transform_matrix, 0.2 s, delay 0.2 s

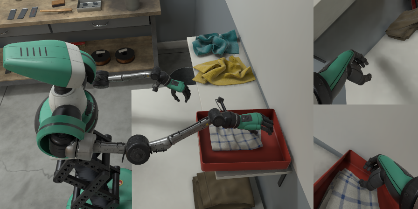R 812 -189 1219, 56 -4 -83, 83 -5 56, 38, tips 15 20 124, 21 73 125, 4 73 125, -12 74 122, -27 75 109. L 537 255 952, 24 -9 -97, -91 32 -26, 30, tips 15 -24 124, 21 -69 125, 4 -69 125, -12 -70 121, -27 -71 109. Base. Camera 397 -928 2241, 0 67 -74, 100 -6 -6
right matrix: 0.066 0.827 0.558 0.812 0.998 -0.050 -0.044 -0.189 -0.009 0.559 -0.829 1.219; gripper: 0.038; thumb: 0.015 0.020 0.124; index: 0.021 0.073 0.125; middle: 0.004 0.073 0.125; ring: -0.012 0.074 0.122; little: -0.027 0.075 0.109
left matrix: -0.332 -0.911 0.244 0.537 -0.943 0.319 -0.092 0.255 0.006 -0.261 -0.965 0.952; gripper: 0.030; thumb: 0.015 -0.024 0.124; index: 0.021 -0.069 0.125; middle: 0.004 -0.069 0.125; ring: -0.012 -0.070 0.121; little: -0.027 -0.071 0.109
base: 0.000 0.000 0.000

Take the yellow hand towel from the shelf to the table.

right matrix: 0.067 0.799 0.597 0.813 0.998 -0.048 -0.048 -0.189 -0.010 0.599 -0.801 1.248; middle: 0.004 0.073 0.124; ring: -0.012 0.074 0.121; little: -0.028 0.076 0.110
left matrix: -0.332 -0.911 0.244 0.537 -0.943 0.319 -0.093 0.255 0.007 -0.261 -0.965 0.952; middle: 0.004 -0.070 0.125
